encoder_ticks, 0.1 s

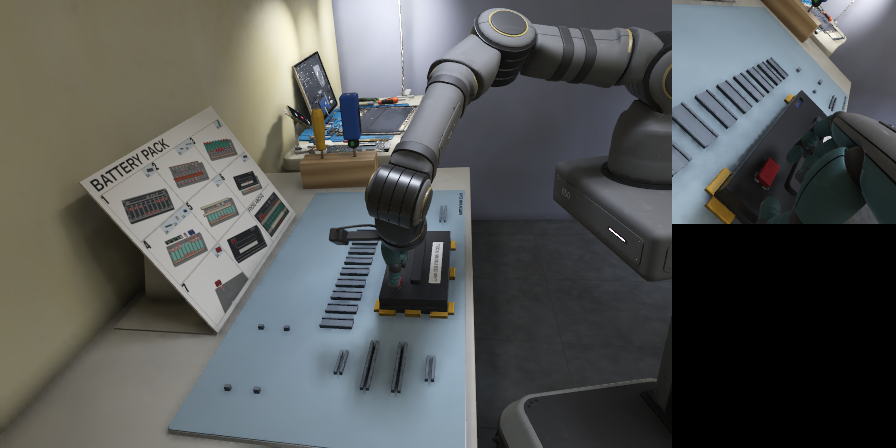R joints 11 72 59 77 101 -101 -17, 501 91 61, 6 -3 -100, -25 -97 1, 23, tips 13 15 91, 13 65 92, 5 37 63. Torso joints 535. Base. Camera 581 723 481, 0 -89 -45, -99 6 -12
2171,2870,2720,2923,3200,901,1858,23,13,15,91,13,65,92,5,37,63,535,0,0,2048

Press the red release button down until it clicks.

2183,2804,2734,2956,3248,878,1853,40,13,3,97,13,75,98,5,37,63,536,0,0,2048
